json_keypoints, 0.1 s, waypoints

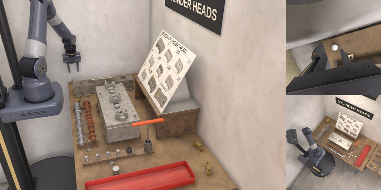R 252 319 75, -1 13 -99, 100 2 0, 44. Base. Camera 290 -1362 793, 22 84 -49, 97 -26 -1
{"arm": {"points": [252.5, 302.7, 194.1, 219.5, 317.9, 75.3, 283.8, 319.4, 75.0]}, "base": [0.0, 0.0, 0.000]}

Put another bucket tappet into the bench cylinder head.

{"arm": {"points": [251.6, 305.7, 160.7, 218.4, 321.6, 42.1, 282.7, 323.1, 41.7]}, "base": [-0.2, -0.4, 0.000]}
